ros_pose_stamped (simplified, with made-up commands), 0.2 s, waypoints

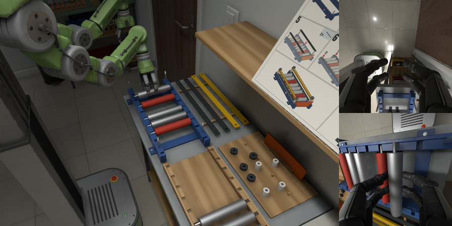R 441 78 75, 0 -39 -92, 1 92 -39, 25, tips 19 -20 146, 18 21 146, -18 21 146, -18 -20 146. L 442 421 170, 0 0 -100, 100 0 0, 33, tips 18 25 147, 18 -25 147, -18 -25 147, -18 25 147. Base. Camera 190 -835 799, 25 69 -68, 92 -39 -5
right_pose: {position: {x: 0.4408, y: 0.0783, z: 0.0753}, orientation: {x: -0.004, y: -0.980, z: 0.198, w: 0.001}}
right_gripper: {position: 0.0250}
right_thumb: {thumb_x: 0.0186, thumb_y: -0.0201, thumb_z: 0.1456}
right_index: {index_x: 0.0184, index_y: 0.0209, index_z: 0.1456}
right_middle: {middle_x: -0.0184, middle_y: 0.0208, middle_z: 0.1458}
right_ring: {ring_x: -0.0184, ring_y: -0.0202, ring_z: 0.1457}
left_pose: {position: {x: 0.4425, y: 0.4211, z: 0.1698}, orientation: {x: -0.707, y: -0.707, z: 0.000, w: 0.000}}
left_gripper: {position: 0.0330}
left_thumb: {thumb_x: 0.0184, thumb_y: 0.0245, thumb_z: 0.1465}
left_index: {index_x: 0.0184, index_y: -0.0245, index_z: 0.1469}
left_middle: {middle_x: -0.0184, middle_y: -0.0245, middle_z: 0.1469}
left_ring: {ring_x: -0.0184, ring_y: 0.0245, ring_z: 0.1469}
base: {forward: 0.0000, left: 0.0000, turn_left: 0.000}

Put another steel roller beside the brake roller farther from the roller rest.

right_pose: {position: {x: 0.4411, y: 0.0778, z: 0.0704}, orientation: {x: -0.005, y: -0.980, z: 0.197, w: 0.001}}
right_gripper: {position: 0.0106}
right_thumb: {thumb_x: 0.0186, thumb_y: 0.0013, thumb_z: 0.1359}
right_index: {index_x: 0.0184, index_y: -0.0101, index_z: 0.1307}
right_middle: {middle_x: -0.0184, middle_y: -0.0111, middle_z: 0.1300}
right_ring: {ring_x: -0.0184, ring_y: 0.0114, ring_z: 0.1299}
left_pose: {position: {x: 0.4423, y: 0.4213, z: 0.1699}, orientation: {x: -0.707, y: -0.707, z: 0.000, w: 0.000}}
left_gripper: {position: 0.0331}
left_index: {index_x: 0.0184, index_y: -0.0242, index_z: 0.1469}
left_middle: {middle_x: -0.0184, middle_y: -0.0242, middle_z: 0.1469}
left_ring: {ring_x: -0.0184, ring_y: 0.0242, ring_z: 0.1469}
